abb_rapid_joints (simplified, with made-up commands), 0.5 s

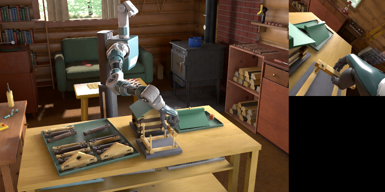R joints 45 61 -14 45 85 -84 -68, 528 -588 109, -1 0 -100, 81 58 0, 17, tips 15 30 124, 24 62 125, 6 62 125, -10 43 56, -22 42 51. Torso joints 685. Base. Camera 910 -2020 810, -32 89 -34, 94 33 -2
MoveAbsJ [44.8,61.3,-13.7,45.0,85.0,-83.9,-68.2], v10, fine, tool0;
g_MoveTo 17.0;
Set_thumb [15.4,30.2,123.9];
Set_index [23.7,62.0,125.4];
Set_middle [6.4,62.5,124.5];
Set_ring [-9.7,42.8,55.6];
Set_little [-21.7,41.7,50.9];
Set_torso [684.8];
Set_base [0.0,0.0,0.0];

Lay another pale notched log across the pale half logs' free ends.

MoveAbsJ [41.1,58.0,-12.6,39.7,85.0,-79.3,-74.3], v150, fine, tool0;
g_MoveTo 2.2;
Set_thumb [17.8,45.5,119.1];
Set_index [22.4,52.8,122.3];
Set_middle [6.0,56.1,122.0];
Set_ring [-9.9,42.6,55.6];
Set_little [-21.1,41.2,51.3];
Set_base [-0.1,0.0,0.0];
